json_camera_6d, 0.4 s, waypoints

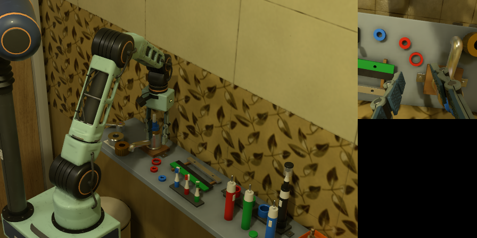R -76 58 2026, -4 86 50, -89 -26 37, 48. Base. Camera 1181, 3 -86 -50
{"arm": {"position": [-0.076, 0.058, 2.026], "rotation": [-0.447, 0.436, -0.781, -0.894, -0.256, 0.369], "gripper": 0.048}, "base": [0.000, 0.000, 0.000]}

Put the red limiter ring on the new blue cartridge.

{"arm": {"position": [-0.079, 0.133, 2.063], "rotation": [-0.332, 0.463, -0.822, -0.942, -0.199, 0.269], "gripper": 0.048}, "base": [0.000, 0.000, 0.000]}
